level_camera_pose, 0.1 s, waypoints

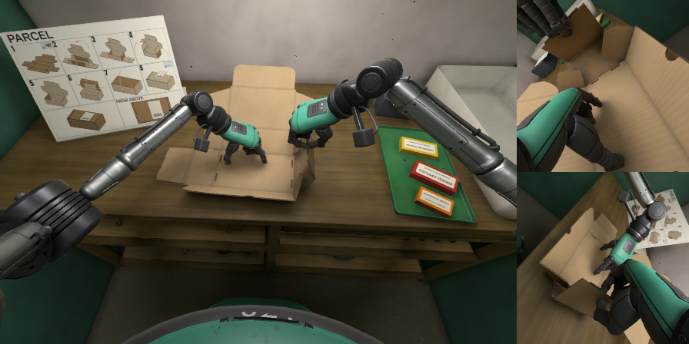R 112 415 373, 12 98 16, -98 9 19, 0, tips 17 33 109, 20 48 111, 6 43 68, -10 43 56, -22 42 51. L -34 526 416, 2 100 2, -100 2 -2, 65, tips 18 10 122, 15 -97 126, 6 -44 75, -10 -40 66, -21 -39 60. Base. Head 3 50. Camera 540, 0 81 58, 100 0 0
R528604343512598516402509519000t500500500i500500500m500500500r500500500l500500500 L492631354502600502400502498065t500500500i500500500m500500500r500500500l500500500 B500500500 E500500

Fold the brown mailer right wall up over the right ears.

R528604344513598516402509519095t499458515i504554514m497558558r500498509l501497507 L491635354500600501400500499050t499499501i501506501m500500501l501501500 E502500
